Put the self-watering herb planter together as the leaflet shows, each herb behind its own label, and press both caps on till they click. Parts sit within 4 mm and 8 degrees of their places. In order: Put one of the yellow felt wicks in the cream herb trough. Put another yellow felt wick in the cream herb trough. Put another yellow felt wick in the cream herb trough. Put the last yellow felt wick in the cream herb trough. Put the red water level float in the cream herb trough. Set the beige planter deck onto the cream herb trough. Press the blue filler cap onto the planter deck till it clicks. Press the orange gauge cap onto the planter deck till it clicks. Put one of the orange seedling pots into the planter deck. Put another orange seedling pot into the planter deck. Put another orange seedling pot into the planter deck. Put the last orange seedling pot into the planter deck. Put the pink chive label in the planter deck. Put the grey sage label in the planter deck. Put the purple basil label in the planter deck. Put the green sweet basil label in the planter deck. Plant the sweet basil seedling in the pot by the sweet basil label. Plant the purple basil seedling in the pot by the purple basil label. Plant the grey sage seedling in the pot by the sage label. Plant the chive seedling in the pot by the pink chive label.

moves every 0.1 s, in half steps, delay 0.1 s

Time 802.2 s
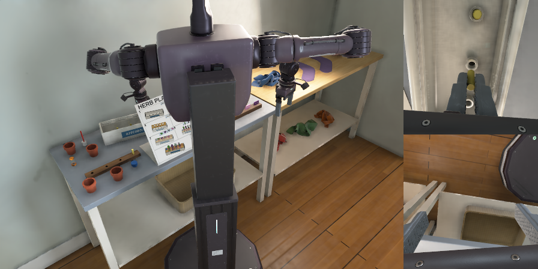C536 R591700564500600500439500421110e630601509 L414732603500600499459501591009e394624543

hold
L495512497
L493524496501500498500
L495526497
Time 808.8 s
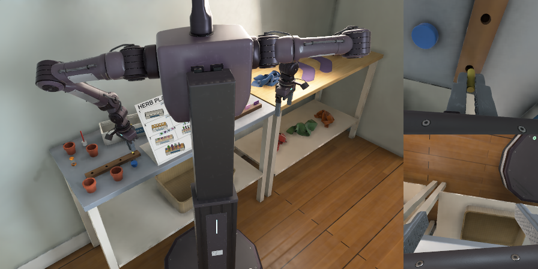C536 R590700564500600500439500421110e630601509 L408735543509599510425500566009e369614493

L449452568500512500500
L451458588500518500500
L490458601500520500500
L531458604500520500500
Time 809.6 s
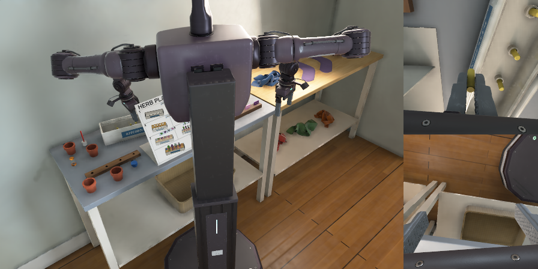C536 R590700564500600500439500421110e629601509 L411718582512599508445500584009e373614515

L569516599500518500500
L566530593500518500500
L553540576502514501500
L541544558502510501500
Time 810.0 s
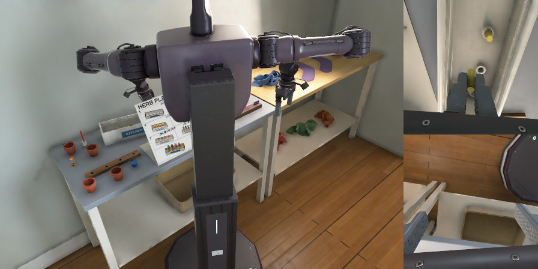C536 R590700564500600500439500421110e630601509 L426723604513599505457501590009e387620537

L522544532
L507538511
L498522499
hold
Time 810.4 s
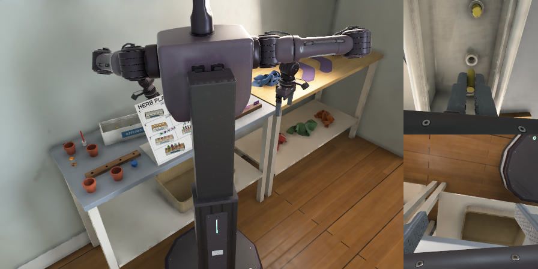C536 R591700564500600500439500421110e630601508 L431732610512599505460500591009e398625546

hold
hold
L495504497501500498500
L493512496
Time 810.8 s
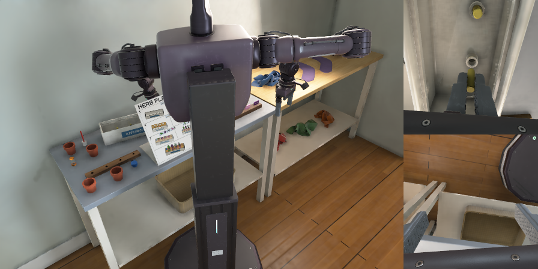C536 R591700564500600500439500421110e630601509 L431732610513599506460500591009e398626546

L493516496500500498500
L495516497500500498500
L497518497
L499520496
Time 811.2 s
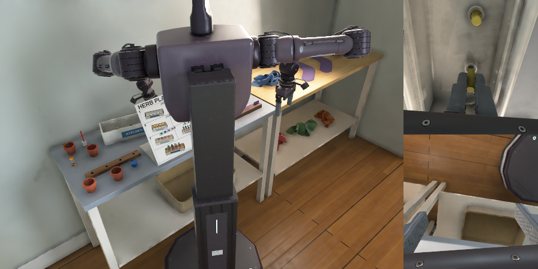C536 R591700564500600500439500421110e630601509 L429736610514599506459500591009e398628546

L501518498e517506510
L500516498
L498508499
hold
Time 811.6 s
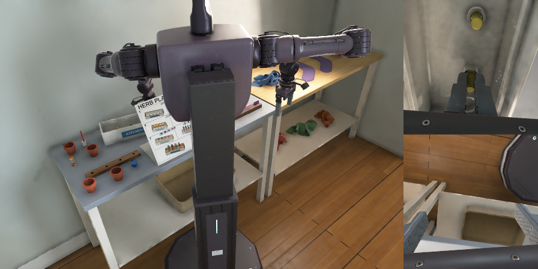C536 R591700564500600500439500421110e630601509 L430740610514599506459500591009e400629547

hold
hold
L500498498500500500513
hold
hold
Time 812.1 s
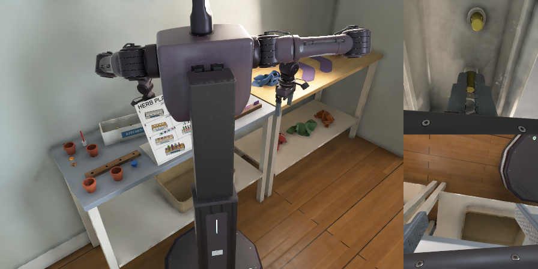C536 R591700564500600500439500421110e630601509 L430740610514599506459500591009e400629547

hold
hold
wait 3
L499478496
L500454498
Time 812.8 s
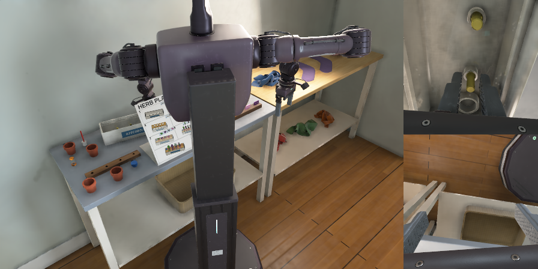C536 R591700564500600500439500421110e630601509 L430740610514599506460500591022e401629547

L496428499
L488416493
L451432475
L411460456
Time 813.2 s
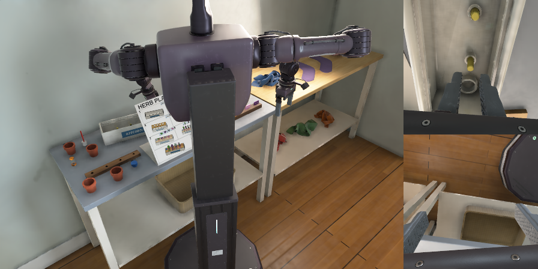C536 R591700564500600500439500421110e630601509 L429726610514599506460500591022e394622544

L388482445499500502500e446474445
L381492442498500507500e457476451
L381496442496500509500e464480453
L384496444496500507500
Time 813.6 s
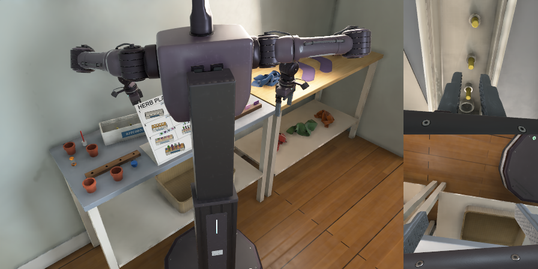C536 R590700564500600500439500421110e630601509 L406720599511599505459500591022e382616532

L383496442496500507500
L381494442496500507500
L381496442496500509500
L384496444498500509500
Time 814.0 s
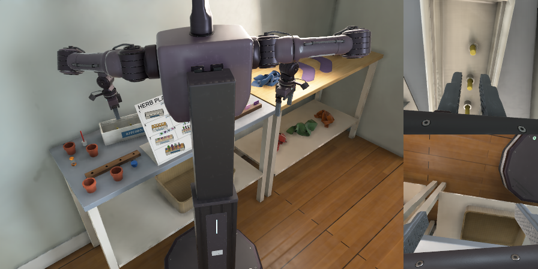C536 R590700564500600500439500421110e630601509 L380719587506600502460500591022e375613521

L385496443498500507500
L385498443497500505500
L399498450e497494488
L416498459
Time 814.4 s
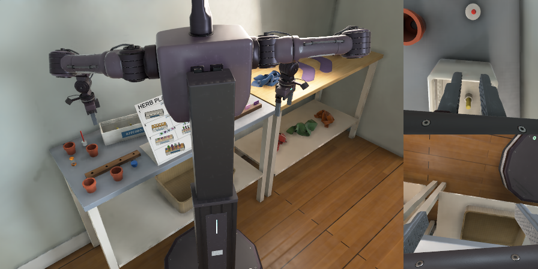C536 R590700564500600500439500421110e630601509 L354719575501600500460500591022e372612513

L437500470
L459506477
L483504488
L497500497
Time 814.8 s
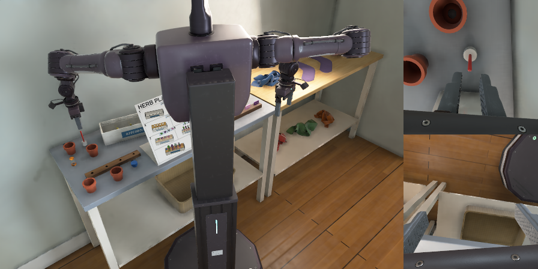C536 R590700564500600500439500421110e630601509 L340720568501600500460500591022e372612512

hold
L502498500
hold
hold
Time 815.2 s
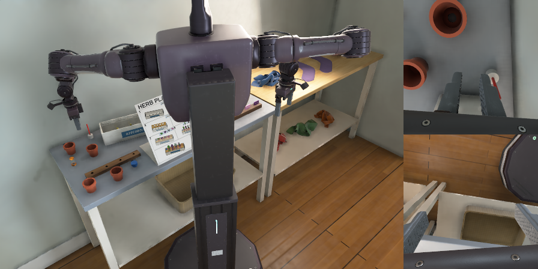C536 R590700564500600500439500421110e630601509 L339720568501600500460500591022e372612512

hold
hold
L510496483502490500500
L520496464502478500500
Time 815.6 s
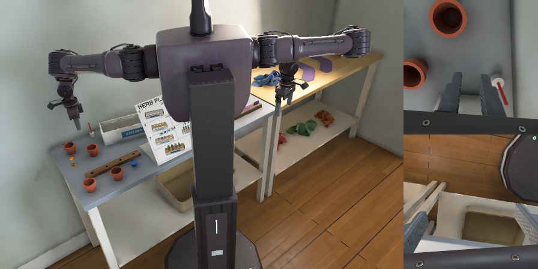C536 R590700564500600500439500421110e629601509 L339720568501600500460500591022e372612512

L530496445505462495500
L537496440508448490500
L533496451511440487500
L526496473515438486500
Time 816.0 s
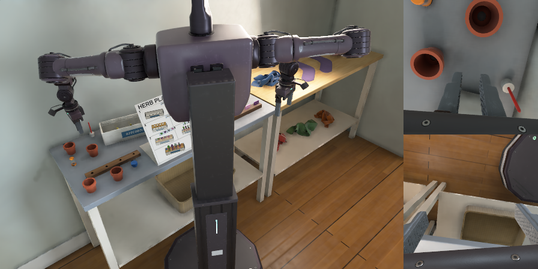C536 R590700564500600500439500421110e630601509 L345719558504600504436499577022e369610498

L518496500518438488500
L511496522518438489500
L503494547518438491500
L495494563521438493500
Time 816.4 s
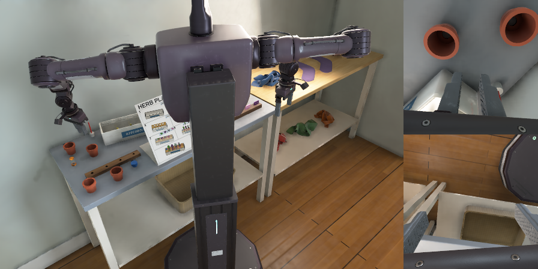C536 R590700564500600500439500421110e630601509 L349719557507598520408499539022e368608487

L489494575520438497500
L485494582518438500500
L484494580513440501500
L487496573506444501500e504512559
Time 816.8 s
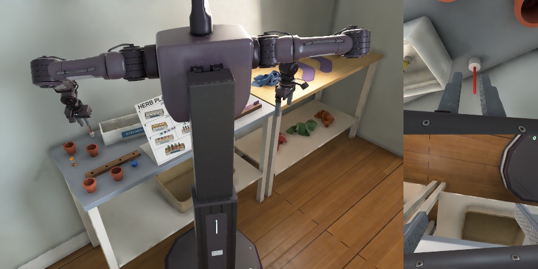C536 R590700564500600500439500421110e630601509 L347718574497594535400500492022e368609490

L489500558502458501500
L491504541502474501500
L497506515
hold
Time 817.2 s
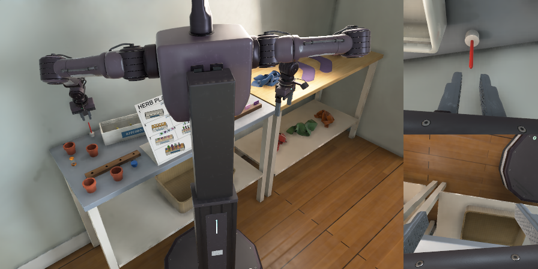C536 R590700564500600500439500421110e630601509 L344719587485593535408500461022e369612501

L501496496500500500500
hold
hold
L500500500
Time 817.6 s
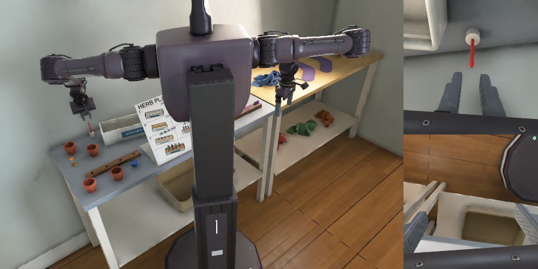C536 R590700563500600500439500421110e629601509 L344719587485593535408500460022e369612502

hold
L500506498
L500520500
L500530502
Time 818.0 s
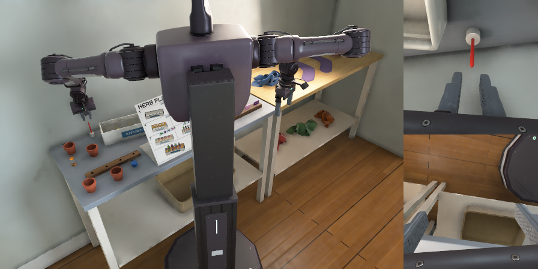C536 R590700564500600500439500421110e629601509 L344719588485593535408500460022e370613502

L500532500
L500528498
L501528498
L501524498
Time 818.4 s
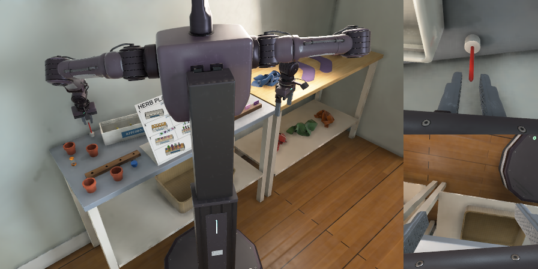C536 R590700564500600500439500421110e630601509 L344726588485593534408500460022e371616506

L501518498
L500508498
L501502498
hold
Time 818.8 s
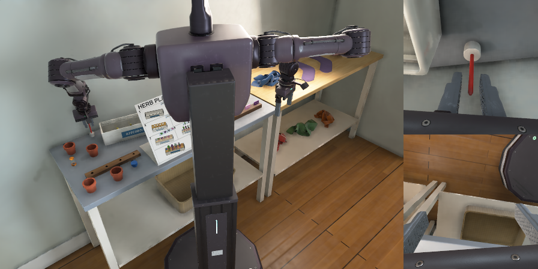C536 R590700564500600500439500421110e630601509 L343731588485593535408500460022e372618508

hold
hold
hold
L500498498500500500478
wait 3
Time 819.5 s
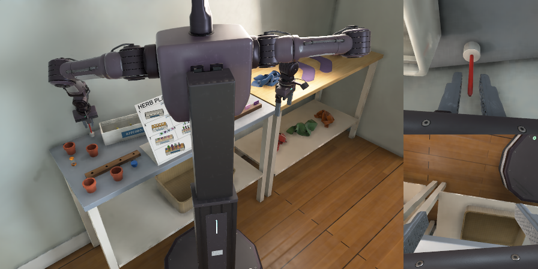C536 R590700564500600500439500421110e630601509 L343731588485593535408500460015e372618508

hold
hold
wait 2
L504478499
L506456501
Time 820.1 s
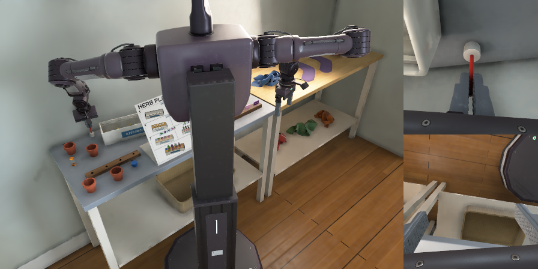C536 R590700564500600500439500421110e629601509 L343731588485593535408500460005e372618508

L517430504500502502500
L533414508500508500500
L557412515500522500500
L582424523500536500500
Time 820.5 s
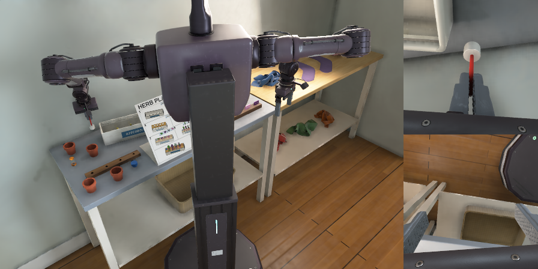C536 R590700564500600500439500421110e629601509 L347717589485592535407500462005e369613502

L606454532498548500500e500488508
L622482538498558500500e504494534
L629496539500562500500
L630498536500562498500
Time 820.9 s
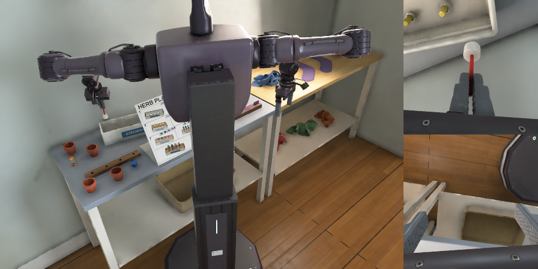C536 R590700564500600500439500421110e630601509 L369707596498593537400499496005e369609502

L629498532500562498500
L629496532500560500500
L629496532500560500500e526504572
L627496533500562500500e533498585
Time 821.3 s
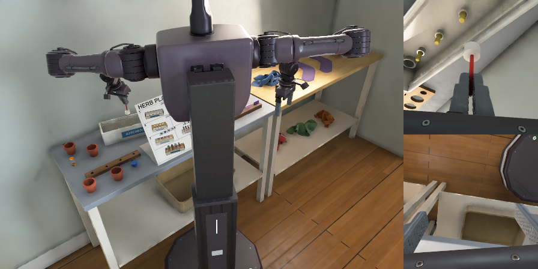C536 R590700564500600500439500421110e629601509 L398706604515593534409499542005e372611513

L627498533500562500500
L625498532500560500500
L623500530500556498500
L614510528500548500500
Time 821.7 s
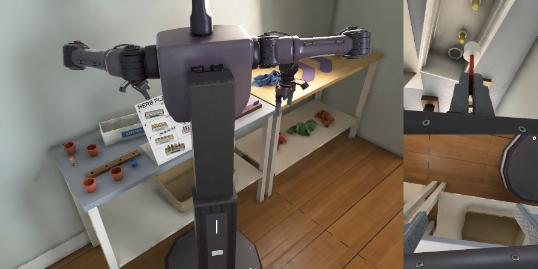C536 R590700564500600500439500421110e630601509 L426706611529593523439500579005e381611531

L574542517500530500500e558518562
L530570505e541530535
L504566499
L495548497
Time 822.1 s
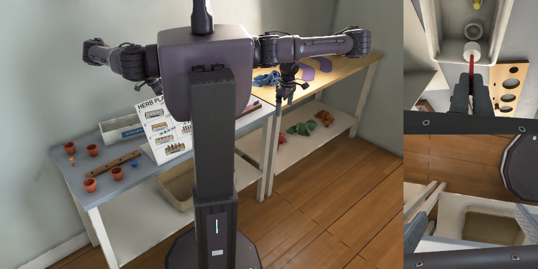C536 R591700564500600500439500421110e630601509 L444715616534593514460500592005e392615544

L495524497502500500500
hold
hold
L499508496
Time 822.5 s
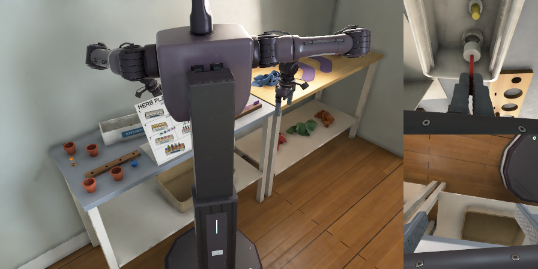C536 R590700564500600500439500421110e630601509 L443722616534593515460500592005e394619545

L497520497501500498500
L497526497
L495524497
L497520497
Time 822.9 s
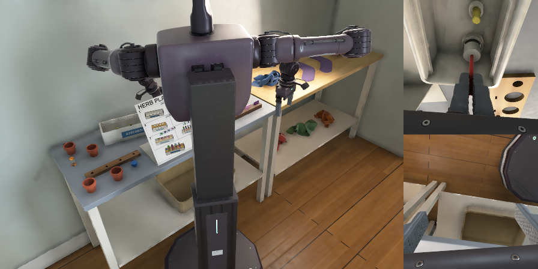C536 R591700564500600500439500421110e630601509 L443725616535592516460500592005e395621545

L500516498
hold
hold
hold
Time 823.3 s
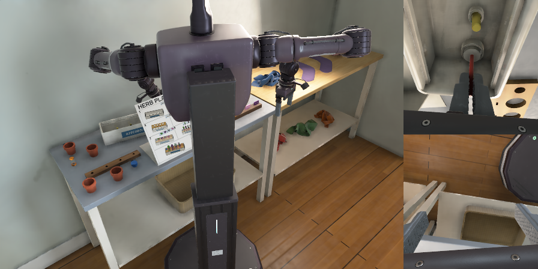C536 R591700564500600500439500421110e630601509 L443729616535592515460500592005e396623545

hold
hold
L495498497
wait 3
L500500498500500500517
hold
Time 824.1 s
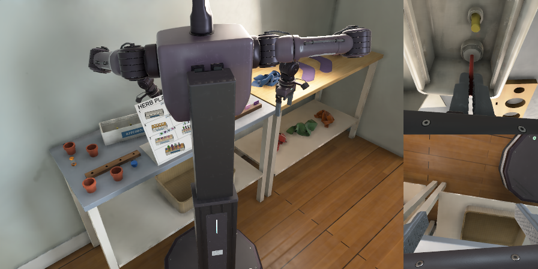C536 R591700564500600500439500421110e630601509 L443729616535592516460500592005e396623545

hold
hold
hold
hold
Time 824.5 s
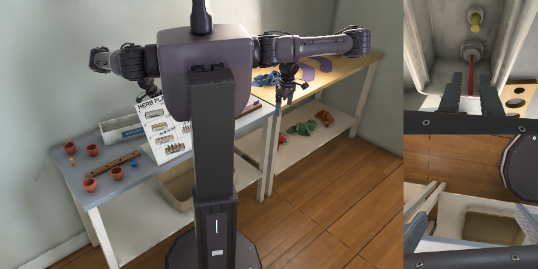C536 R591700564500600500439500421110e630601509 L443729616535592516460500592022e396623545

L498490499
L498476499
L499474496
L499486494
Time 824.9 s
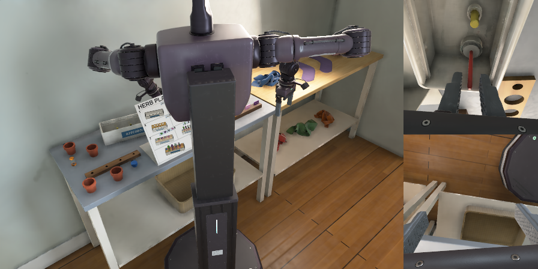C536 R591700564500600500439500421110e630601509 L443726616535592516460500592022e395622545

hold
hold
hold
hold
L495482497497498505500
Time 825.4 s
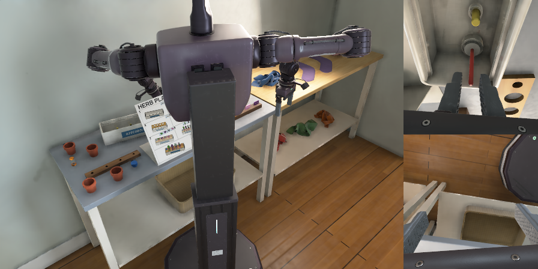C536 R591700564500600500439500421110e630601509 L443725616535592516460500592022e394621544

L491466496495498512500
L486460493490498519500
L484464492488496526500
L482468492486494528500e532468531
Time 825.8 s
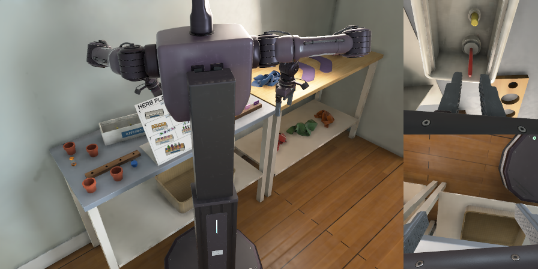C536 R590700564500600500439500421110e630601509 L440718615525596511458500591022e395617546

L479470491486494528500e540466538
L478468493486496526500e540474529
L480470493489496523500e538480530
L486484493493496514500e525492517
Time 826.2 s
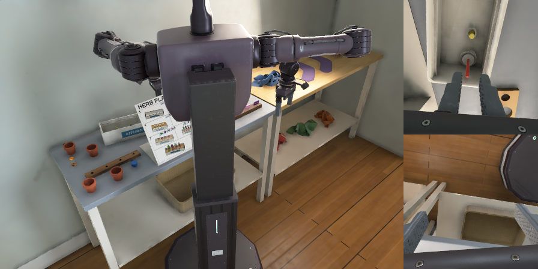C536 R591700564500600500439500421110e630600509 L436712614504600502455500589022e402610552

Le512500507
hold
hold
hold
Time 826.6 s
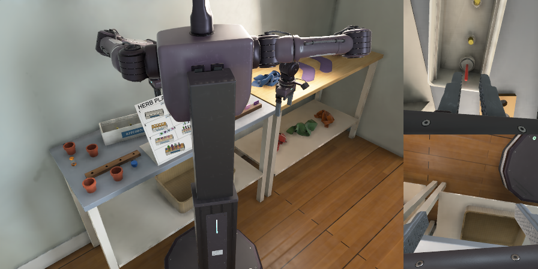C536 R591700564500600500439500421110e630601509 L435711614500600500453500588022e404609554

hold
L501500496
hold
hold
hold
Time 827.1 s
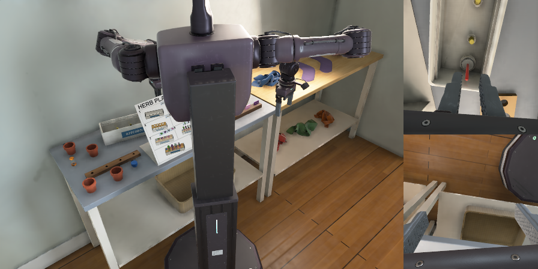C536 R591700564500600500439500421110e630601509 L436711613500600500453500588022e404609554

B501498500
B505492500
B510483500
B515474500
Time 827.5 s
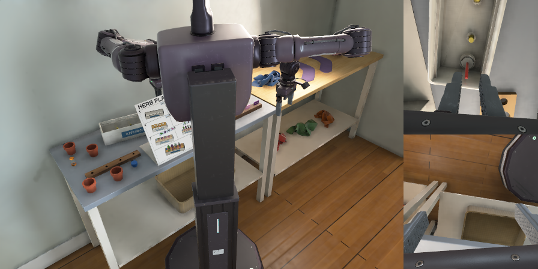C536 R592700565500600500439500421110e631601510 L437711615501600500453500588022e405609555

B520466500
L509500502 B525459500
B528453500
B531448500
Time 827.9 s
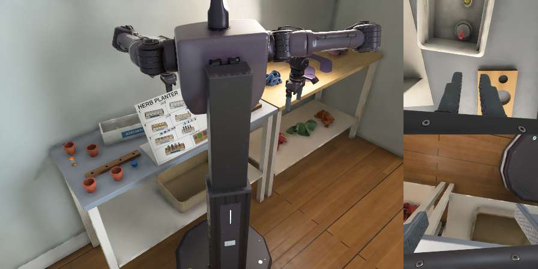C536 R607700577500600500439500421110e644601521 L452711627501600500453500588022e419609566

B532446499
B533444499
B533444500
B533445500
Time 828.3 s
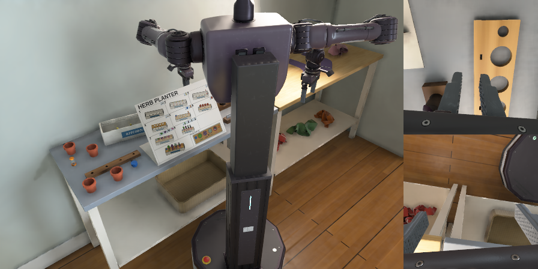C536 R629700595500600500439500421110e665601537 L474711645500600500454500589022e440609583

B531448500
B529452500
B526457500
B522463499
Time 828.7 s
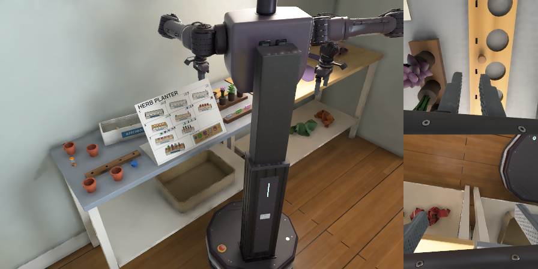C536 R650700611500600500439500421110e686601554 L495711661500600500454500589022e461609600

B517471499
B512480500
B507489500
hold
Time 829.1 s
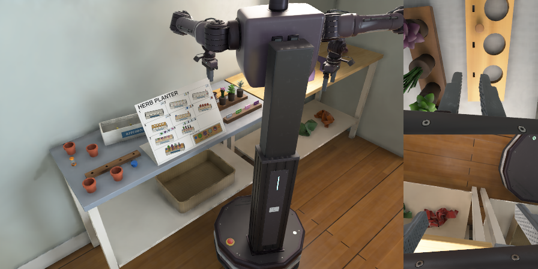C536 R661700620500600500439500421110e698601564 L506711670500600500454500589022e472609610

hold
hold
hold
hold
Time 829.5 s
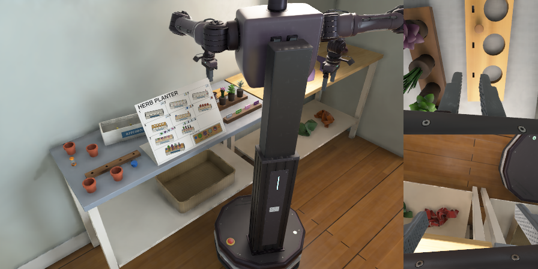C536 R660700619500600500439500421110e699601564 L505711669501600500454500589022e473609610

hold
hold
hold
hold
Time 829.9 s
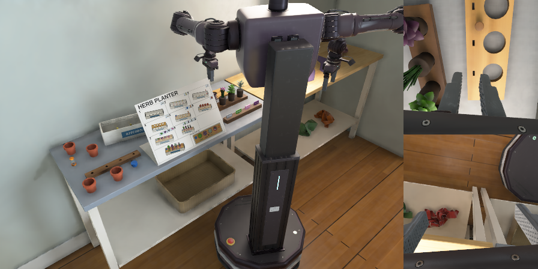C536 R660700620500600500439500421110e699601564 L506711670500600500454500589022e474609611

hold
L490512494500498500514
L480530493500496500500
L466548488500494500500
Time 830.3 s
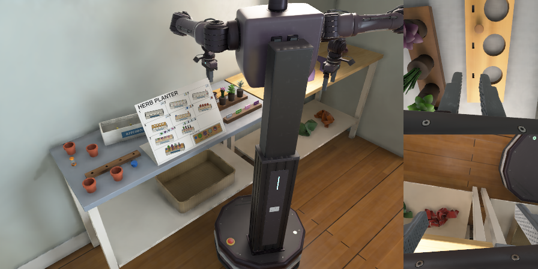C536 R660700620500600500439500421110e699601564 L504713669500600500453500588022e474610610

L457558486500492500500
L455564484500490500500
L457560486502492500500
L468548487502494500500
